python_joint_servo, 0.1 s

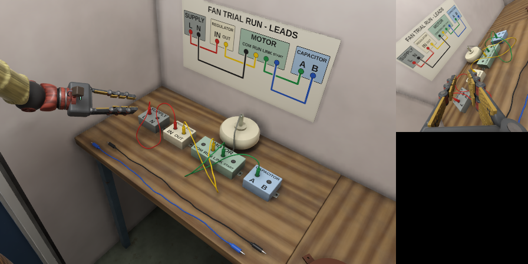R joints -44 4 83 56 -97 59 0, 650 275 1023, 88 -33 -34, -48 -64 -60, 30. Torso joints 296. Base. Camera 264 -442 1597, 52 54 -66, 73 -69 1
arm.servo_j([-0.772, 0.065, 1.451, 0.975, -1.699, 1.034, 0.002])
arm.gripper.move(0.030)
torso.move(0.296)
base.move(0.000, 0.000, 0.000)

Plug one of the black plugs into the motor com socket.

arm.servo_j([-0.689, -0.077, 1.450, 1.048, -1.493, 0.988, 0.148])
